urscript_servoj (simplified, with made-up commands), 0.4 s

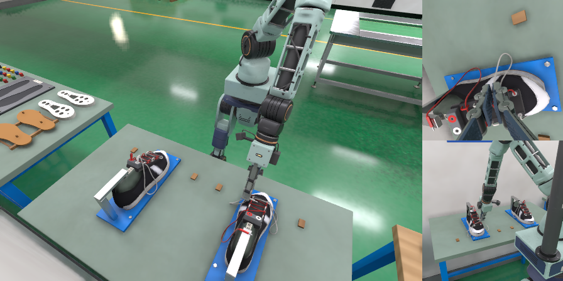R joints -45 36 -24 122 43 0 77, 523 165 113, 46 -2 -89, -89 2 -46, 4. Torso joints 432. Base. Camera 892 206 698, -64 -30 -71, -44 90 2
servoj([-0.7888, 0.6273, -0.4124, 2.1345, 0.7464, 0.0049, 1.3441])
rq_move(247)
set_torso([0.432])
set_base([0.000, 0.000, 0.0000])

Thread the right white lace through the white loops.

servoj([-1.2292, 0.8039, -0.8624, 2.0487, 0.7739, 0.2810, 1.6159])
rq_move(255)
